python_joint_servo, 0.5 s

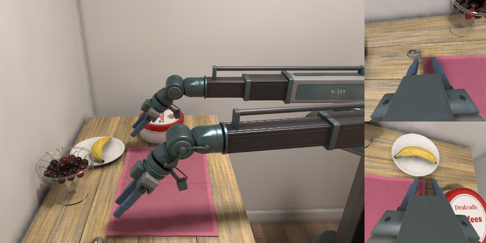R joints 47 114 108 -11 -50 1, 554 -761 953, 33 -56 -76, -73 -66 17, 36. L joints -39 225 234 1 -49 -4, 837 -475 954, 50 -42 -76, -67 -74 -3, 36. Torso joints 646. Camera 1157 42 1499, -65 -61 -46, -68 73 0
right.servo_j([0.822, 0.114, 0.108, -0.184, -0.879, 0.015])
right.gripper.move(0.036)
left.servo_j([-0.684, 0.225, 0.234, 0.014, -0.857, -0.065])
left.gripper.move(0.036)
torso.move(0.646)

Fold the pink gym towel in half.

right.servo_j([0.817, 0.103, 0.096, -0.145, -1.011, -0.304])
right.gripper.move(0.039)
left.servo_j([-0.678, 0.215, 0.223, 0.011, -0.998, 0.233])
left.gripper.move(0.039)
